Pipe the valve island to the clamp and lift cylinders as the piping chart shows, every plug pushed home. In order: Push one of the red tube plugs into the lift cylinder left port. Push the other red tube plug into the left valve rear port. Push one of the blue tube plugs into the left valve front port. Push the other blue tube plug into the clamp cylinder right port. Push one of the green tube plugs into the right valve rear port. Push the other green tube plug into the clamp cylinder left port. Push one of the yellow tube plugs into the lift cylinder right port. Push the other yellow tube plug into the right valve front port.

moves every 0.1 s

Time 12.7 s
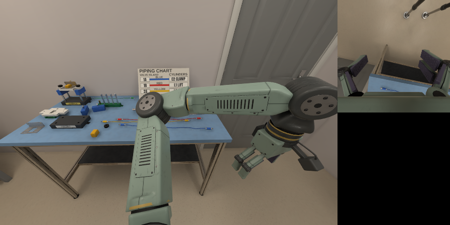C534 R568585300500600500404500471120e486550329

R500500500500500500460
R502496503499492500460
R506489507498480499460
R508488510498471498460
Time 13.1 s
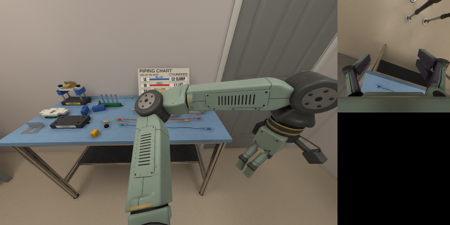C534 R569583302501600498412500453106e486548328

R508493512497468498460
R502499514497468499460
R495502516497468499460
R486504518497468499460
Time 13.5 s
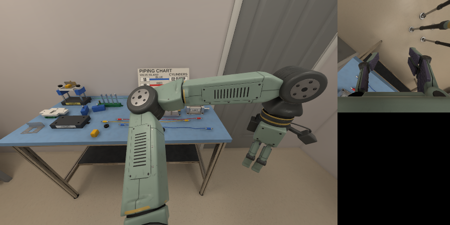C534 R569582308504600495443498418070e481544325

R478505522497468499460
R468508526497467499461
R460510528497468500500
R456511531496468500500
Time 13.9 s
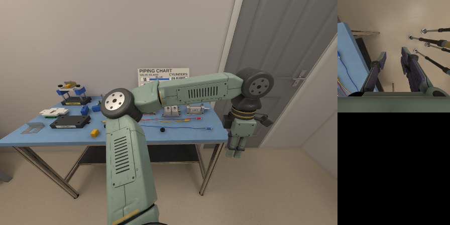C534 R555586319508599493487494401033e464544321

R455511533496468501500
R458511538496467501500
R465510541497468501500
R474509545497469501500
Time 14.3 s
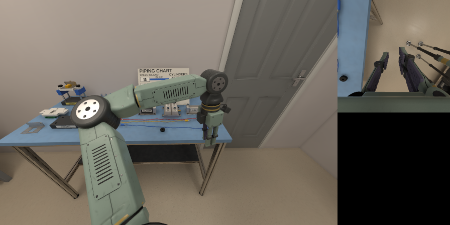C534 R538590335511599492534489407026e448547314

R480508549497468502500
R488508552497468502500
R495507555497468502500
R501507558497468502500
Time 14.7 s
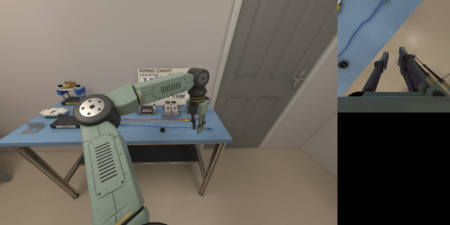C534 R533593358512599491573485434026e449546314

R506506560497467502500
R509505557498468502500
R510504552498468502500
R510504545498468502500
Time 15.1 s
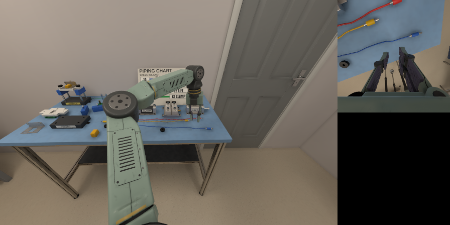C534 R536596381513599492596485475026e463547322

R509505539498468502500
R509504534498467502500
R509504528498468502500
R509503524498468502500
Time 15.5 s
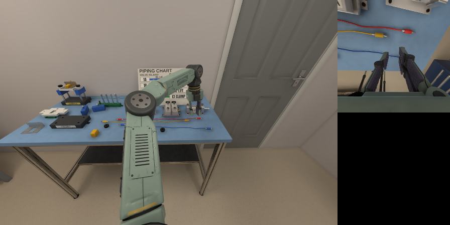C534 R538597393514599494598488518026e475549326

R508504521498468502500
R507503517498468502500
R507503513498468502500
R507503510498468502500
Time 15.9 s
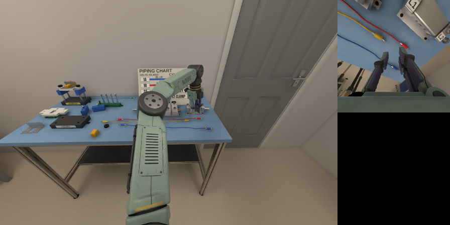C534 R541599402513599496575492565026e484550328

R506503508498467502500
R505503506498468502500
R504503505498468502500
R504504505498468502500
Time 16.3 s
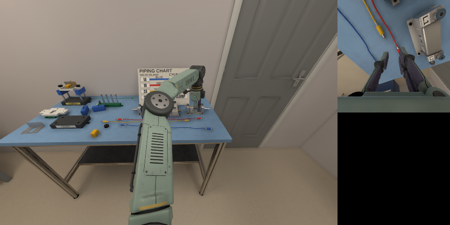C534 R543600404511599499537497593026e488550329

R504505506498468502500
R505509506498467502500
R505513505498468501500
R503512504499476501500
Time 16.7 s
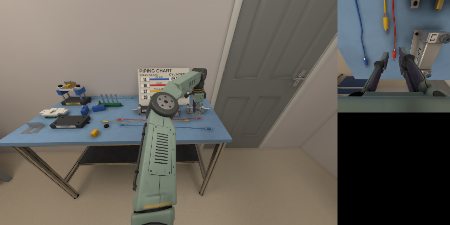C534 R545605406509600500492500600026e492551329

R501506502500489501500
hold
R500499500
R500499500500500500496
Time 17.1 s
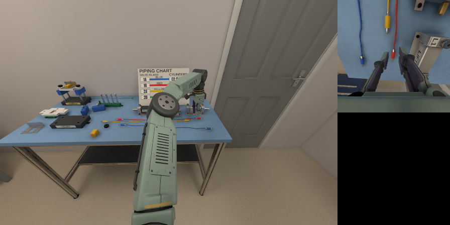C534 R545605407508600501487500599026e493551329

R501504500500504500500
R503510500500511500500
R504514500500511500500
R502514500
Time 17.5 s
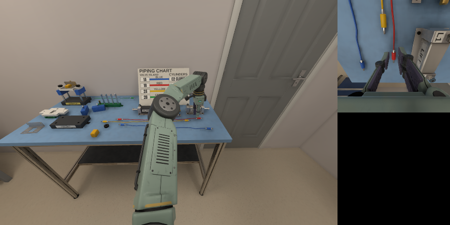C534 R546609407509600500498500600022e493553330

R500510500
hold
R500501500
hold
hold
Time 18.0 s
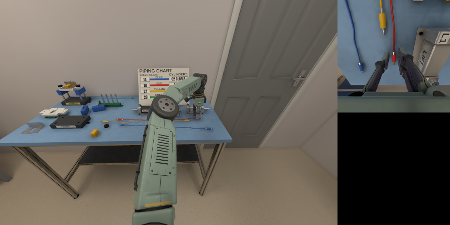C534 R546611407509600500498500600022e493554330

R500501500
R500503500
R500506500
R500506500
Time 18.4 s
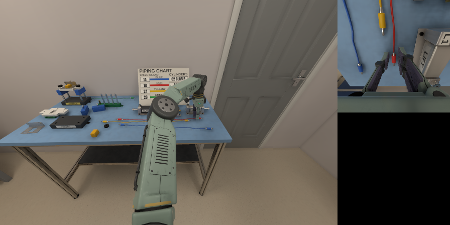C534 R546613407509600500498500600022e492555330

R500506500
R500506500
R500506500500501499500
R501506500
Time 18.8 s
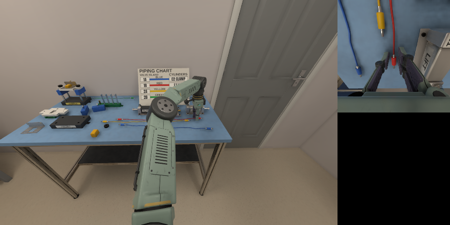C534 R546615407509600500498500600022e492556331

R501506500
R500500500
hold
hold
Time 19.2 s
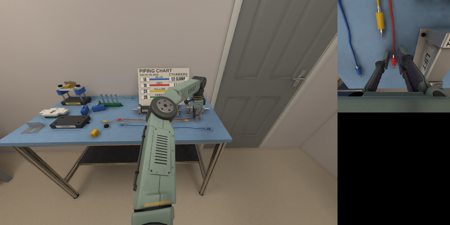C534 R546615407509600500499500600022e491556331

hold
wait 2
R502500500500499501500
R503500500
R504500500
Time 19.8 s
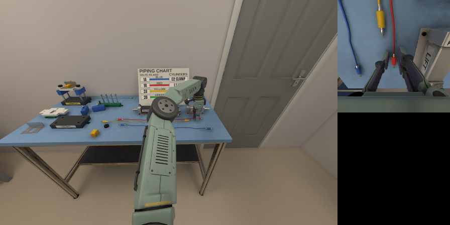C534 R547615407508600500498500600022e492556331

R502501500
hold
R500501500
R500501500500500500478
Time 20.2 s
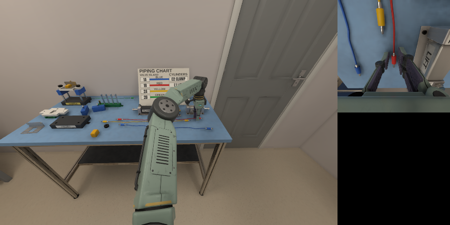C534 R547615407508600500498500600022e493556331

hold
hold
hold
hold
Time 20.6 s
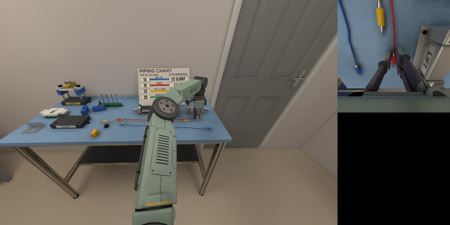C534 R547616407508600500498500600012e493556331

hold
hold
hold
R492489497503503509500
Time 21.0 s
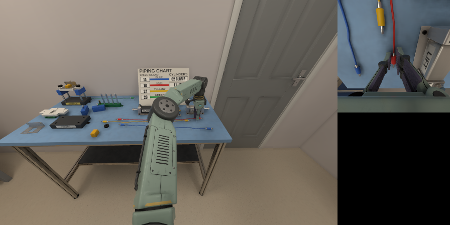C534 R547616407508600500498500600011e493556331

R484479495507506518500
R482482494509509525500
R484493495509509527500e513488495
R495496498509510528500e524496498
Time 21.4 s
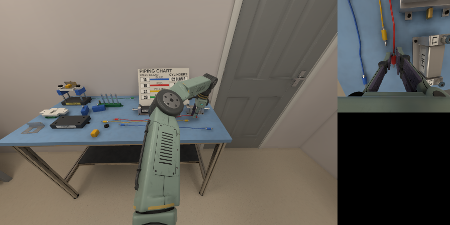C534 R541610405478597512510490599011e496548328

R506491502509510528500
R518483505509510528500e550506496
R523479509510510528500e554513494
R517477511510510529500
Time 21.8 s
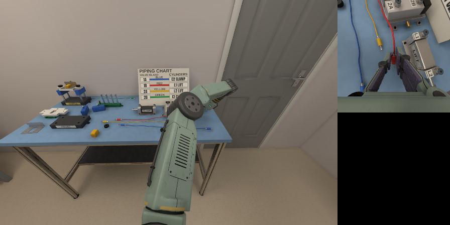C534 R544605406449582527527486595011e514550327

R505477513510510528500
R489476516510510528500e512504497
R477477519510510528500e494504504
R474481524510510527500e489507507
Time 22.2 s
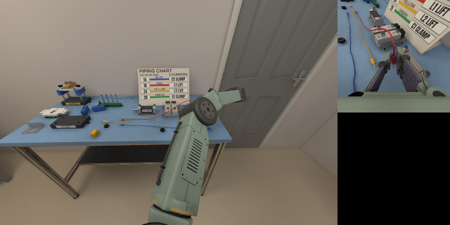C534 R542594413425546547548489587011e521553325

R479486529509510527500e493516507
R486496538508509525500e503532508
R492504541508508521500e510540507
R497506528505505513500e510528502
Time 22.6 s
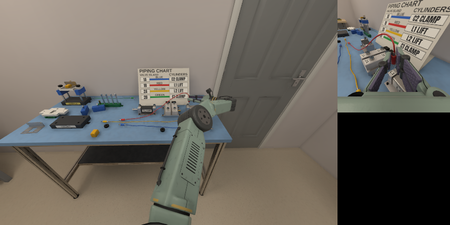C534 R536591428421513560560498580011e522564328

R500503510502503506500
hold
hold
hold
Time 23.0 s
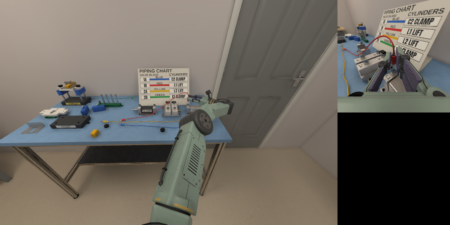C534 R536592430422508562562500578011e523567328

hold
hold
hold
hold
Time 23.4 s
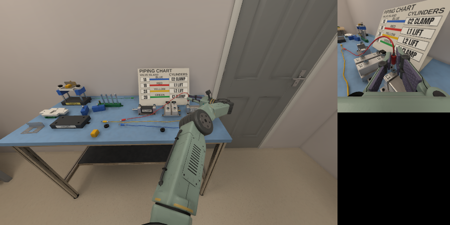C534 R536592430422508562562500578011e523567328

hold
R500504501
R500509501
R500510501
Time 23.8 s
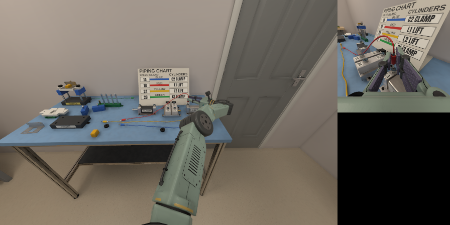C534 R536594431422508562562500578011e523568328

R500507500
R500505500
R500506500
hold
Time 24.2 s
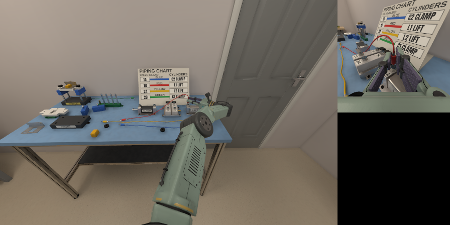C534 R536596431422508562562500578011e524570329

hold
hold
R500507500
R500511500
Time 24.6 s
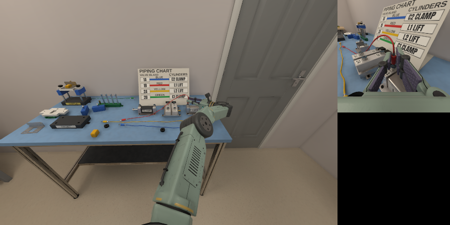C534 R536597431422508562562500578011e524570329

R500514500
R500514500
R500514501
hold
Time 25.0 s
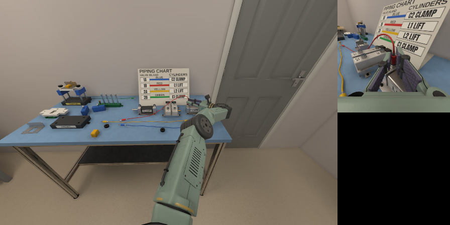C534 R536599431422506562562499578011e524572329

R500506501
R500503501
R500501501
R500499500
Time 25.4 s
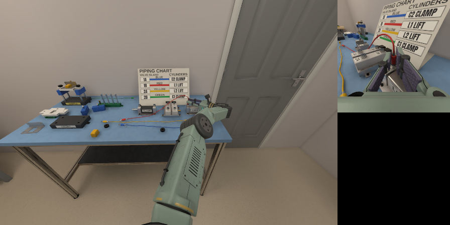C534 R536599431422507562562500578011e524571329

hold
hold
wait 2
R500499500500500500514
hold
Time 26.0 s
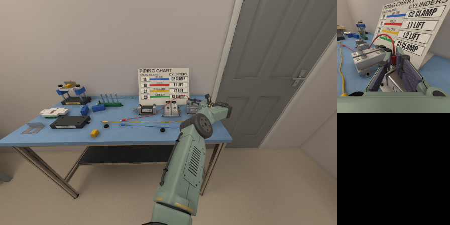C534 R536599431422508562562500578012e524571329

hold
hold
hold
hold
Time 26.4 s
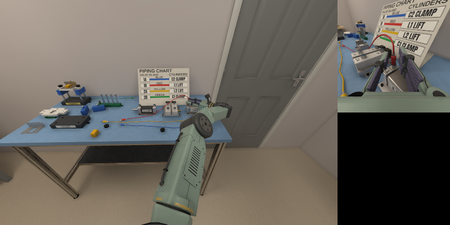C534 R536598431422508562562500578025e524571329

R512497491498502500500
R532492476495505501500
R540487472489510501500
R530487482481516502500
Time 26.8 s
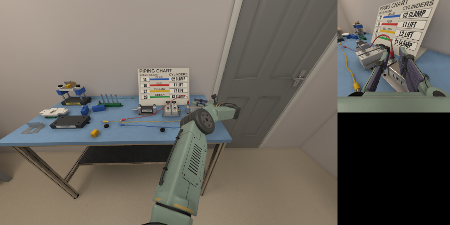C534 R546596423427512567568507573025e523563328

R515488495476520502500e465463501
R504491504475521502500e456474503
R500494509475523502500e452485505
R499497511475523502500e457490503
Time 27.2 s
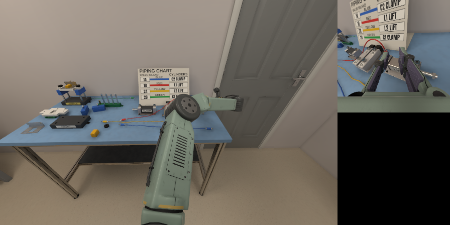C534 R550592423449536578585530543025e507552328

R501503511475523502500
R506512510475522502500
R500518503476522502500
R484518492476522502500
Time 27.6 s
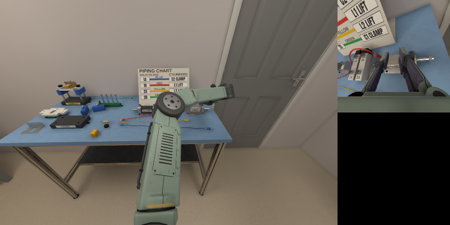C534 R551596426472563573591541500025e495550329

R465513480475522502500e442502497
R451507473476522502500e432505493
R444504471477521501500e434504488
R439501469478519501500
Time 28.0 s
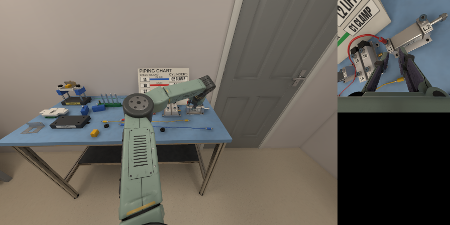C534 R533599416490584554583536459025e470551326

R440499468479518502500
R438499467479517502500
R438499467479517502500
R439499468480517502500
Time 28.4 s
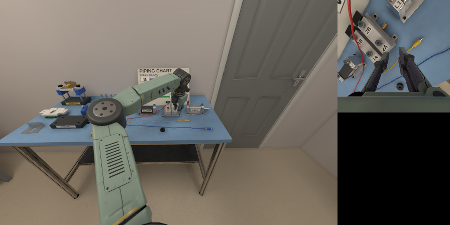C534 R509598403499596529568522430025e450551317

R438499468480517503500
R439500468480516503500
R437502469480515502500
R438504470481515502500e483501487
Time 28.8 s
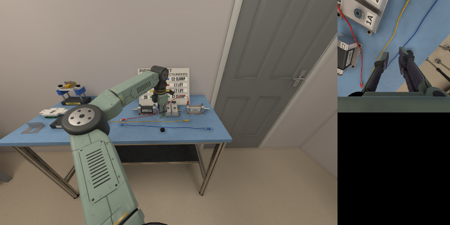C534 R483598389500600503548502413025e439553310

R451504477485512502500
R475502488
hold
hold
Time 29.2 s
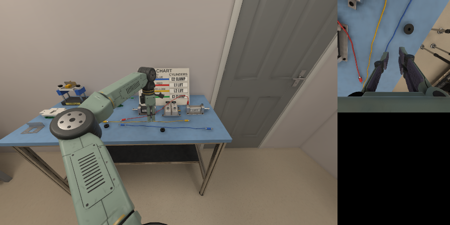C534 R470599383499599490539491408025e436553307

hold
B502502500
B510508500
B520517500
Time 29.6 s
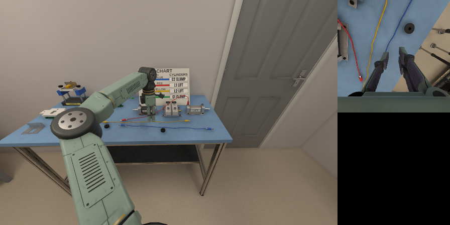C534 R470599383498599490539491408025e435553308

B530526500
R498502501 B538533500
B543537500
B543537500
